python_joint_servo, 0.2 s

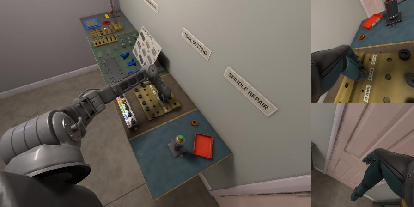R joints -1 70 49 135 85 -107 31, 345 -400 485, 0 0 -100, 100 0 0, 96, tips 15 -12 123, 21 106 124, 4 106 125, -13 107 122. L joints 7 46 3 71 81 -74 -75, 478 508 42, 0 0 -100, -61 79 0, 0, tips 15 -35 125, 17 -53 126, 6 -44 71, -10 -41 63. Torso joints 689. Base. Head 63 56. Camera 192 63 783, 25 50 -83, 89 -45 0
right.servo_j([-0.022, 1.223, 0.857, 2.363, 1.489, -1.873, 0.537])
right.gripper.move(0.096)
right.move_thumb(0.015, -0.012, 0.123)
right.move_index(0.021, 0.106, 0.124)
right.move_middle(0.004, 0.106, 0.125)
right.move_ring(-0.013, 0.107, 0.122)
left.servo_j([0.117, 0.806, 0.057, 1.238, 1.412, -1.288, -1.309])
left.gripper.move(0.000)
left.move_thumb(0.015, -0.035, 0.125)
left.move_index(0.017, -0.053, 0.126)
left.move_middle(0.006, -0.044, 0.071)
left.move_ring(-0.010, -0.041, 0.063)
torso.move(0.689)
base.move(0.000, 0.000, 0.000)
head.move(1.104, 0.976)

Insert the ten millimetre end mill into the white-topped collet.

left.servo_j([0.115, 0.810, 0.060, 1.242, 1.413, -1.291, -1.306])
left.move_thumb(0.015, -0.041, 0.123)
left.move_index(0.017, -0.049, 0.124)
left.move_middle(0.006, -0.044, 0.069)
left.move_ring(-0.010, -0.041, 0.062)
